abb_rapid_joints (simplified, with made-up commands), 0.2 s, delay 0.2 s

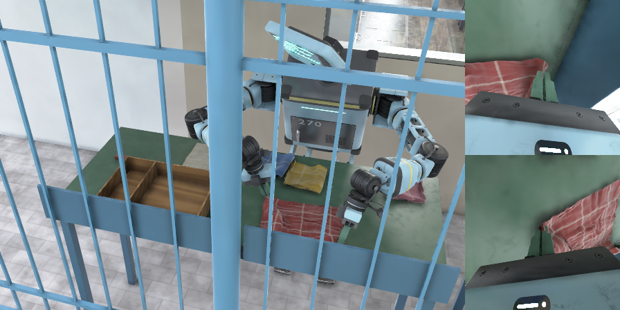R joints 106 43 -71 103 94 -80 -123, 523 -133 34, 1 41 -91, -1 91 41, 2. L joints 114 29 -78 77 72 -70 135, 699 139 50, 43 -22 -87, 90 0 44, 2. Torso joints 341. Base. Camera 1865 113 1170, -79 -22 -58, -27 96 0
T_ROB_R: MoveAbsJ [106.2,42.8,-70.8,102.7,93.5,-79.7,-123.2], v10, fine, tool0;
T_ROB_R: g_MoveTo 1.8;
T_ROB_L: MoveAbsJ [114.4,29.0,-78.2,77.1,71.7,-69.5,135.2], v10, fine, tool0;
T_ROB_L: g_MoveTo 2.1;
Set_torso [340.8];
Set_base [0.0,0.0,0.0];

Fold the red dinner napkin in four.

T_ROB_R: MoveAbsJ [103.1,45.0,-69.9,102.6,94.4,-76.6,-126.4], v80, fine, tool0;
T_ROB_R: g_MoveTo 0.0;
T_ROB_L: g_MoveTo 0.0;
